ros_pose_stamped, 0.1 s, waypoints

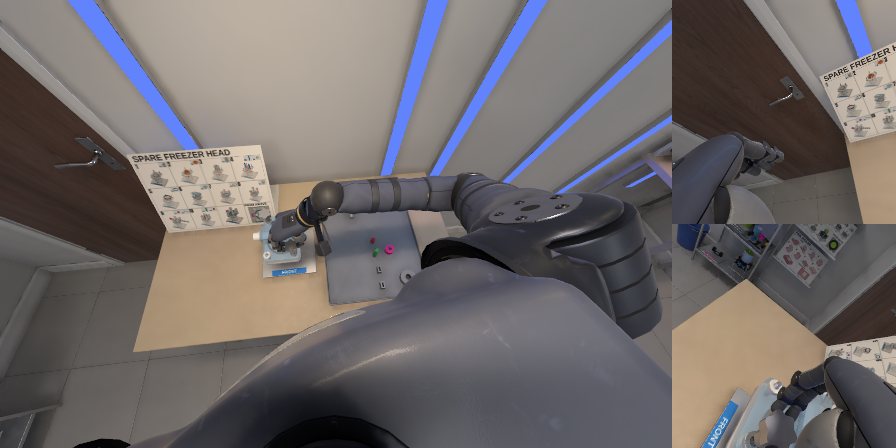R 374 -34 212, 2 4 -100, 38 92 4, 27, tips 14 26 124, 23 67 126, 6 68 125, -10 43 56, -22 41 51. L 415 449 536, 0 0 -100, -100 0 0, 96, tips 15 12 123, 21 -106 124, 4 -106 125, -13 -107 122, -28 -104 102. Base. Head -29 62. Camera 106 -31 791, 41 -22 -89, -48 -88 0
right_pose: {position: {x: 0.3739, y: -0.0336, z: 0.2118}, orientation: {x: 0.193, y: 0.981, z: 0.019, w: 0.004}}
right_gripper: {position: 0.0265}
right_thumb: {thumb_x: 0.0143, thumb_y: 0.0260, thumb_z: 0.1244}
right_index: {index_x: 0.0233, index_y: 0.0674, index_z: 0.1256}
right_middle: {middle_x: 0.0060, middle_y: 0.0676, middle_z: 0.1252}
right_ring: {ring_x: -0.0103, ring_y: 0.0428, ring_z: 0.0562}
right_little: {little_x: -0.0219, little_y: 0.0414, little_z: 0.0510}
left_pose: {position: {x: 0.4146, y: 0.4486, z: 0.5358}, orientation: {x: 0.707, y: -0.707, z: 0.000, w: 0.000}}
left_gripper: {position: 0.0960}
left_thumb: {thumb_x: 0.0150, thumb_y: 0.0120, thumb_z: 0.1231}
left_index: {index_x: 0.0211, index_y: -0.1056, index_z: 0.1242}
left_middle: {middle_x: 0.0040, middle_y: -0.1062, middle_z: 0.1253}
left_ring: {ring_x: -0.0126, ring_y: -0.1069, ring_z: 0.1215}
left_little: {little_x: -0.0282, little_y: -0.1044, little_z: 0.1022}
base: {forward: 0.0000, left: 0.0000, turn_left: 0.000}
head: {pan: -0.503, tilt: 1.089}

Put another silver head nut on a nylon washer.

right_pose: {position: {x: 0.3726, y: -0.0332, z: 0.2083}, orientation: {x: 0.193, y: 0.981, z: 0.019, w: 0.003}}
right_gripper: {position: 0.0126}
right_thumb: {thumb_x: 0.0150, thumb_y: 0.0391, thumb_z: 0.1212}
right_index: {index_x: 0.0229, index_y: 0.0611, index_z: 0.1234}
right_middle: {middle_x: 0.0056, middle_y: 0.0613, middle_z: 0.1230}
right_ring: {ring_x: -0.0106, ring_y: 0.0423, ring_z: 0.0559}
right_little: {little_x: -0.0207, little_y: 0.0396, little_z: 0.0525}
left_pose: {position: {x: 0.4147, y: 0.4482, z: 0.5358}, orientation: {x: 0.707, y: -0.707, z: 0.000, w: 0.000}}
base: {forward: -0.0001, left: -0.0001, turn_left: 0.001}
head: {pan: -0.490, tilt: 1.084}
